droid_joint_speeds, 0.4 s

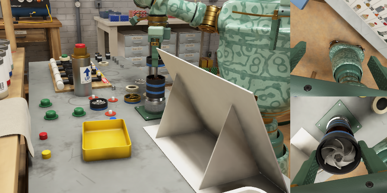R joints 127 46 -104 103 -108 108 -101, 508 -222 198, 0 0 -100, -85 -53 0, 67. L joints 133 39 -97 88 160 -129 96, 527 220 305, 0 0 -100, 0 -100 0, 110. Torso joints 233. Base. Camera 1263 372 430, -71 -61 -36, -65 76 1

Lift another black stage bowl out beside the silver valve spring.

[0.15, -0.05, 0.01, -0.11, 0.05, 0.16, -0.14, 0.48, -0.01, -0.01, 0.00, -0.02, 0.00, 0.00, -0.01, 0.00, 0.000, 0.000, 0.000, 0.000]
